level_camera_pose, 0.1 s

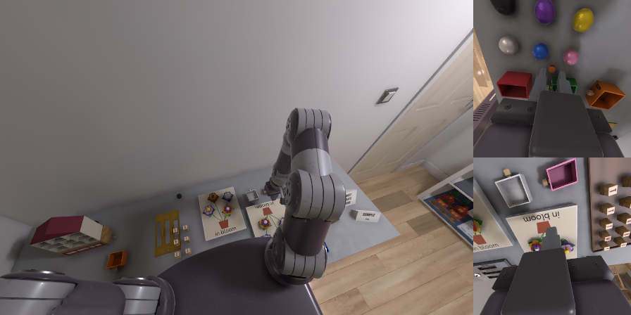R 178 755 384, 0 100 -1, 96 0 27, 0. L -513 830 -10, 0 100 0, -30 0 96, 24. Base. Head -17 50. Camera 867, 0 76 64, 100 0 0
R545689346500600499596500527000 L372708247500600500470500596024 B500500500 E500500

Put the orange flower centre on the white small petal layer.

L371711247500600500470500596024 E501500
